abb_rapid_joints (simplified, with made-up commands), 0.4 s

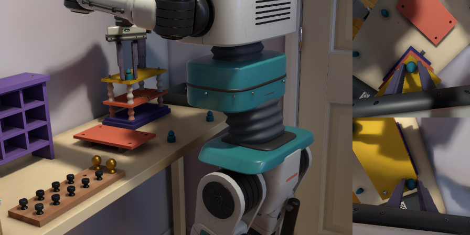R joints 102 20 -111 56 -71 83 143, 603 -180 185, 0 0 -100, 94 -35 0, 34. L joints 99 6 -98 75 100 -86 -144, 489 -13 186, 0 0 -100, 52 85 0, 34. Torso joints 395. Base. Camera -673 1049 510, 64 -71 -29, -75 -66 -4
T_ROB_R: MoveAbsJ [102.1,19.5,-111.1,55.9,-70.8,82.8,143.5], v10, fine, tool0;
T_ROB_R: g_MoveTo 33.8;
T_ROB_L: MoveAbsJ [98.6,6.3,-97.7,74.7,100.2,-86.1,-144.0], v10, fine, tool0;
T_ROB_L: g_MoveTo 33.6;
Set_torso [394.9];
Set_base [0.0,0.0,0.0];

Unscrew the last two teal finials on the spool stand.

T_ROB_R: MoveAbsJ [102.9,18.9,-112.5,55.6,-69.6,82.6,164.8], v20, fine, tool0;
T_ROB_L: MoveAbsJ [98.0,6.4,-96.7,74.6,99.2,-86.8,-165.4], v10, fine, tool0;
Set_torso [393.9];
Set_base [0.1,0.0,0.0];
